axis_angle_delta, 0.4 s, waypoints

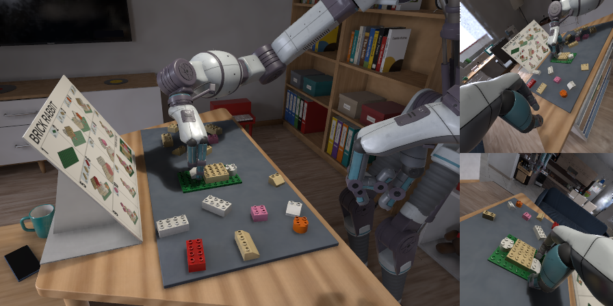R 710 -57 41, -1 3 -100, 5 100 3, 25, tips 21 27 153, 22 90 155, 9 55 84. L 510 354 179, 0 0 -100, -85 53 0, 3, tips 21 -41 153, 24 -75 155, 8 -54 93. Camera 864 662 471, -29 -84 -47, -95 32 1

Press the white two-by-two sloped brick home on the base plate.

right position: 0.0 0.0 0.4; gripper: 2.4; thumb: 0.0 -0.1 0.0; index: 0.0 0.0 0.0; middle: -0.1 -0.1 0.7
left position: 0.0 0.0 0.0; rotation: -0.38 -0.30 -0.87 0.2; gripper: 0.4; thumb: 0.0 0.0 0.0; index: 0.0 -0.1 0.0; middle: 0.0 0.0 0.0
